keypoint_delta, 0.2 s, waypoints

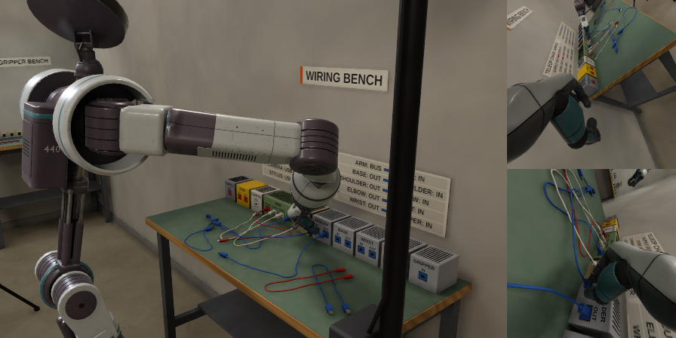R 200 685 1616, 50 78 38, -58 -2 81, 2, tips 22 41 154, 24 70 155, 9 55 79. L -403 532 2235, 24 92 30, -80 1 61, 15, tips 25 -34 133, 26 -83 135, 8 -54 93. Base. Camera 739, 0 27 96, 100 2 0

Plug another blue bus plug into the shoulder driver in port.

R510501507499500504505500497t501523493i503479492m500500500 L502501501496501503503501498t500500500i501500500m501500500 B500500500
